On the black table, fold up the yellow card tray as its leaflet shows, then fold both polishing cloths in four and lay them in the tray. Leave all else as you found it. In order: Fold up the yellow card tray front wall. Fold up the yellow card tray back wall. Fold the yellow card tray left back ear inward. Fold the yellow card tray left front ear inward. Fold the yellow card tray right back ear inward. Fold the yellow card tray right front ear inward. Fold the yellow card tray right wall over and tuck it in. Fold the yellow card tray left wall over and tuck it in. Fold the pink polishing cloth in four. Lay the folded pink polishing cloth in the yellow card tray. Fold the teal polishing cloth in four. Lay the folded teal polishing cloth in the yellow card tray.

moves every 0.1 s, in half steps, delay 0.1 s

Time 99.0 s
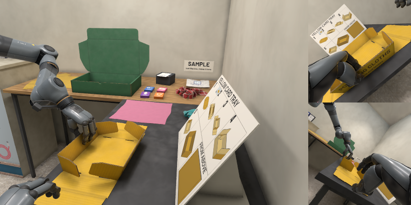C521 R439601337517570569517429568043t517517624i526576625m506577624r485577621e348590317 L438608419507600498405507529000t517461623i524447624m506447623r487449620e371544507

R500516494511500498500 L501492503495500502500
R500514496509500499500 L502484505488500504500
R499508497 L501478509482500504500
L502472511477500504500
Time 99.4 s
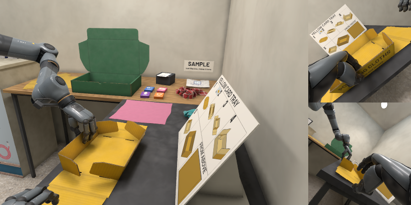C521 R439604336518564574515424563043t517517624i526576625m506577624r485577621e349590318 L438606420505600492405507529000t517461623i524447624m506447623r487449620e369541510

R498500499500500500500 L503472514476500506500
L503474514478498507500
L501478513479500505500
L502480511479500505500
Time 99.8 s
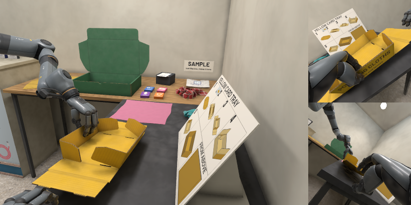C521 R439604336518564574515423562043t517517624i526576625m506577624r485577621e349590318 L439600422501597476404508527000t517461623i524447624m506448623r487449620e363536514

L502484511483500504500
L503486510486500503500
L502492507
hold
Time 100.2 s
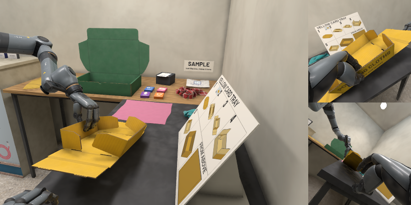C521 R439604336518564574515423563043t517517624i526576625m506577624r485577621e349590318 L439597424499594465404509527000t517461623i524447624m506448623r487449620e361534516

hold
hold
hold
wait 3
R504498517
